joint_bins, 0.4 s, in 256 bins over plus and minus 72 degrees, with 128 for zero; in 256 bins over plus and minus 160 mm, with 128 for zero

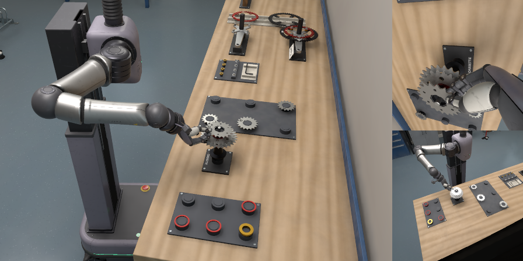R joints 83 125 89 131 -63 -41 144, 373 -331 140, 87 48 -10, -11 0 -99, 0, tips 13 35 104, 21 43 104, 6 44 104, -8 36 47. Torso joints 775. Base. Camera 342 -1313 916, -1 79 -62, 100 1 0

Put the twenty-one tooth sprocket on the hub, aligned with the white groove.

128 128 128 128 128 128 128 0 129 129 128 128 128 128 128 128 128 128 128 128 128 128 128 128
